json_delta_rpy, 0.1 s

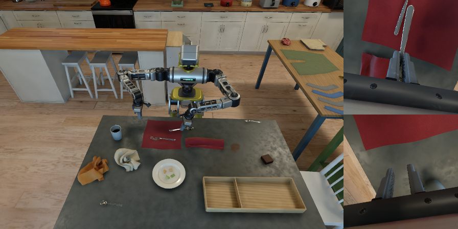R 335 -357 142, 1 0 -100, 100 1 1, 26. L 410 -30 108, 4 -34 -94, -99 -13 0, 6. Base. Camera 1450 -19 1210, -73 -6 -68, -7 100 -1

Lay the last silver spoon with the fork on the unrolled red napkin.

{"left": {"position": {"x": 0.1, "y": -21.6, "z": -3.8}, "rotation": {"roll": -0.1, "pitch": 0.1, "yaw": -2.3}, "grip": 0.04}}
